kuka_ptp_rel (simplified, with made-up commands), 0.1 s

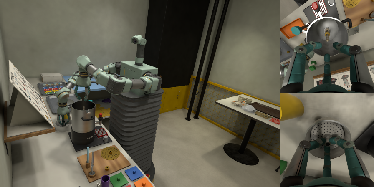R joints 71 33 -91 80 -130 90 120, 550 -213 805, 0 0 -100, 16 99 0, 11, tips 0 -13 146, 13 7 146, -11 6 146. L joints 96 13 -78 92 -130 129 124, 479 5 1094, 0 0 -100, 0 100 0, 35, tips 0 26 147, 22 -13 146, -22 -13 147. Torso joints 398. Base. Camera 909 1035 1573, -63 -69 -35, -77 63 12

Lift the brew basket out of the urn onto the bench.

R: PTP_REL {A1 0.01, A2 -0.09, A3 -0.01, A4 -0.02, A5 -0.01, A6 0.02, A7 0.07}
R: GRIP(0.4)
L: PTP_REL {A1 -0.03, A2 0.06, A3 -0.01, A4 0.02, A5 0.00, A6 -0.02, A7 -0.04}
L: GRIP(35.2)
